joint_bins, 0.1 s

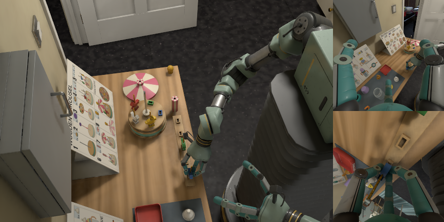R joints 30 20 -58 99 55 -86 -92, 467 -11 47, 31 32 -89, -95 12 -28, 10, tips 0 -21 150, 8 5 147, -8 6 147. L joints 10 40 27 138 -118 89 -104, 424 251 451, 67 -70 -25, -61 -71 34, 142, tips 0 82 147, 71 -41 147, -71 -41 147. Torso joints 453. Base. Camera 649 609 1406, -8 -56 -82, -99 17 -2

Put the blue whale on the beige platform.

128 128 128 128 129 128 128 0 128 128 128 128 127 128 128 127 128 128 128 128 128 128 128 128 255 128 128 128 128 128 128 128 128 128 128 128 128 128
